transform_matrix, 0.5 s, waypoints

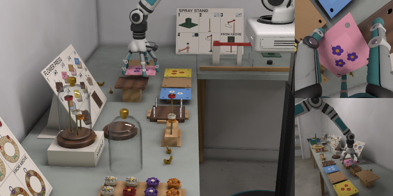R 643 -142 119, 1 0 -100, 100 0 1, 150, tips 0 -84 147, 100 -33 140, 48 67 148, -48 67 148, -98 -32 141. Base. Camera 410 1856 730, 9 -93 -35, -100 -9 -1
matrix: -0.004 1.000 0.006 0.643 1.000 0.004 -0.002 -0.142 -0.002 0.006 -1.000 0.119; gripper: 0.150; thumb: 0.000 -0.084 0.147; index: 0.100 -0.033 0.140; middle: 0.048 0.067 0.148; ring: -0.048 0.067 0.148; little: -0.098 -0.032 0.141
base: 0.000 0.000 0.000

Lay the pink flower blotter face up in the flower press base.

matrix: 0.004 1.000 0.003 0.581 1.000 -0.004 0.001 -0.017 0.001 0.003 -1.000 0.129; gripper: 0.135; thumb: 0.000 -0.072 0.150; middle: 0.045 0.059 0.150; ring: -0.045 0.059 0.149; little: -0.093 -0.030 0.144
